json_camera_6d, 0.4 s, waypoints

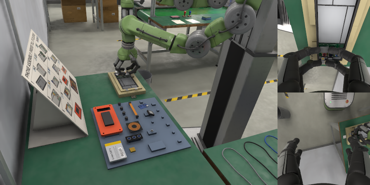R -66 -374 1166, -4 84 54, 12 54 -83, 126, tips 18 -74 147, 18 74 147, -18 74 147, -18 -74 147. L -64 -101 1085, -9 77 64, -94 16 -31, 16, tips 18 17 131, 18 -15 130, -18 -12 129, -18 12 129. Camera 537, 5 -84 -54
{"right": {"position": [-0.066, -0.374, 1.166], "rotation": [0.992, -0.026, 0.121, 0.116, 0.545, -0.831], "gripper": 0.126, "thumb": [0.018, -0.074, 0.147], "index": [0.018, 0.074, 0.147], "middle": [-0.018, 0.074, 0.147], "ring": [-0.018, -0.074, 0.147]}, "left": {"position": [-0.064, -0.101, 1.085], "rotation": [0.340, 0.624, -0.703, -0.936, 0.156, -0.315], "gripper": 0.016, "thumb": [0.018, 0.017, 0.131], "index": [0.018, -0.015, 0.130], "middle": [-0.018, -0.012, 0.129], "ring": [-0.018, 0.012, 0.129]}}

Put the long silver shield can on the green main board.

{"right": {"position": [-0.066, -0.374, 1.166], "rotation": [0.992, -0.026, 0.121, 0.116, 0.545, -0.831], "gripper": 0.126, "thumb": [0.018, -0.074, 0.147], "index": [0.018, 0.074, 0.147], "middle": [-0.018, 0.074, 0.147], "ring": [-0.018, -0.074, 0.147]}, "left": {"position": [-0.063, -0.097, 1.087], "rotation": [0.332, 0.615, -0.715, -0.939, 0.142, -0.313], "gripper": 0.001, "thumb": [0.018, 0.014, 0.129], "index": [0.018, -0.011, 0.128], "middle": [-0.018, -0.012, 0.129], "ring": [-0.018, 0.012, 0.129]}}
